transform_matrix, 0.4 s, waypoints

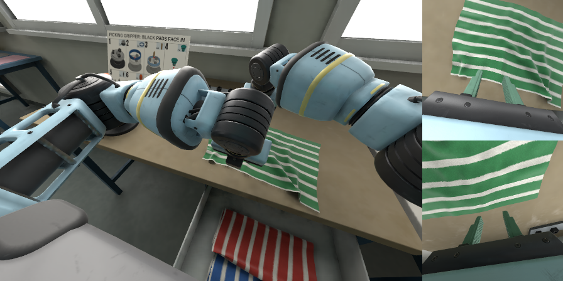R 708 22 859, 38 0 -93, 7 100 3, 44. L 490 38 860, 47 -1 -88, -7 -100 -3, 44. Base. Head 20 45. Camera 234 28 1163, 66 24 -71, 34 -94 0
right matrix: -0.923 0.072 0.378 0.708 0.077 0.997 -0.003 0.022 -0.377 0.026 -0.926 0.859; gripper: 0.044
left matrix: 0.879 -0.069 0.472 0.490 -0.076 -0.997 -0.005 0.038 0.471 -0.031 -0.882 0.860; gripper: 0.044
base: 0.000 0.000 0.000
head: 0.347 0.785

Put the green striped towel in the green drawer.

right matrix: -0.923 0.056 0.380 0.714 0.059 0.998 -0.004 0.024 -0.379 0.019 -0.925 0.818
left matrix: 0.879 -0.052 0.474 0.488 -0.057 -0.998 -0.004 0.034 0.473 -0.024 -0.881 0.818
